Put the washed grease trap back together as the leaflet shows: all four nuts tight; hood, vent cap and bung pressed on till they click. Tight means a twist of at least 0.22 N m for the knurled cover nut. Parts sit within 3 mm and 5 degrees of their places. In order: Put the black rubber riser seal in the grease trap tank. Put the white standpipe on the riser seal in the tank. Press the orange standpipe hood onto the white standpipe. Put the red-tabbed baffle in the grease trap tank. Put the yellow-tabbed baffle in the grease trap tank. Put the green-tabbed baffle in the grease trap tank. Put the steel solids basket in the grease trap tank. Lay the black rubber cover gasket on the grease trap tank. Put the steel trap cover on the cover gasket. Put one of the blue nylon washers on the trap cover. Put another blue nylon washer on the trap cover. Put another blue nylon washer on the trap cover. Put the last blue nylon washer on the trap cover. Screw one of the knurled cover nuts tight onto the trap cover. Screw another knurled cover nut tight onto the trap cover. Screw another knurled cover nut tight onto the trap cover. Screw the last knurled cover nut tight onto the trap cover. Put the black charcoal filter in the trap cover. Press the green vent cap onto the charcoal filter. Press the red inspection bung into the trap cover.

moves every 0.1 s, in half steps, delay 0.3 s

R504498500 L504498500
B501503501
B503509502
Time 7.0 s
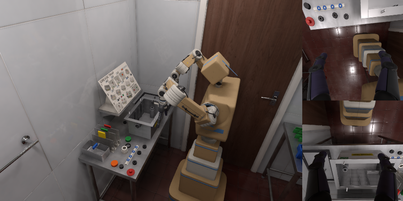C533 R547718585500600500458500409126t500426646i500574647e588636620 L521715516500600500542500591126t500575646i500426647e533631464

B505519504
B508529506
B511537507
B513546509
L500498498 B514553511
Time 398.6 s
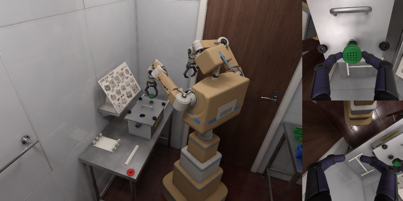C533 R583684622500600500414500449033t500475630i500524630e637614625 L501725614500600500407500537043t500529646i500469646e515646560

L503528494
L503520494
L502516496
L502516496
L502516496
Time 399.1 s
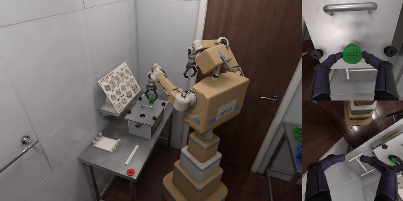C533 R583684622500600500414500449033t500475630i500524630e637614625 L501734613500600499407500537043t500529646i500469646e514651561

L503516494
L503518494
L502516496
L502514496
L503516494
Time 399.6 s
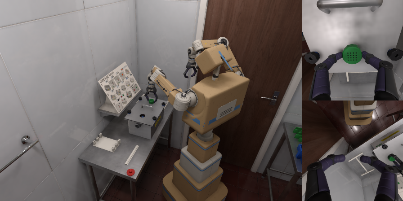C533 R583684622500600500414500449033t500475630i500524630e637614625 L501739613500600499407500537043t500529646i500469646e513655561

L503516494
hold
hold
L503510494t500488497i500518496
L503506494t500501500i500501500
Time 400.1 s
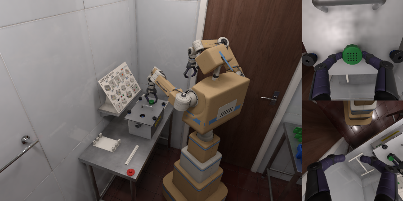C533 R583684622500600500414500449033t500475630i500524630e637614625 L501741613500600500407500537043t500529645i500469646e514656561

L503502494t500502500i500498500
L503494494t500504500i500497500
L503468494t500509500i500492500
L499442488t500510501i500491501
L485430462t500507501i500494501
L472434433t500502500
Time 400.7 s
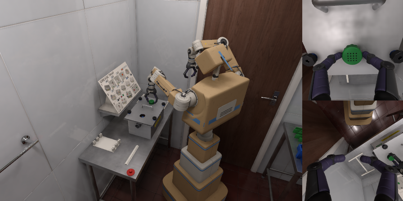C533 R582685623500600500414500449033t500475630i500524630e637614625 L501739613500600499407500537052t500534645i500465646e514654561

L458446412e427444423
L455460399i500501500e432446411
L468468395
L481468398
L495472421
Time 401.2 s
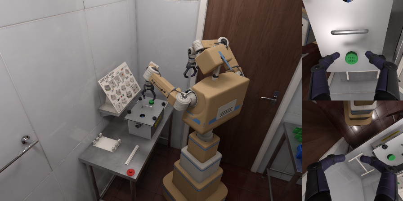C533 R582684622500600500414500449033t500475630i500524630e637614625 L493724597499600500407499538064t500540646i500459647e498640544

L503480446e482484456
L505490472e496486480
hold
hold
L504496498500500500500
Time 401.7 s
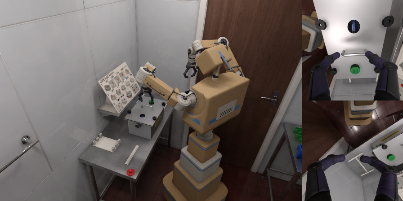C533 R582684622500600500414500449033t500475630i500524630e637614625 L490719580500600500407500537064t500540646i500460647e490634527

hold
hold
hold
hold
L504498500
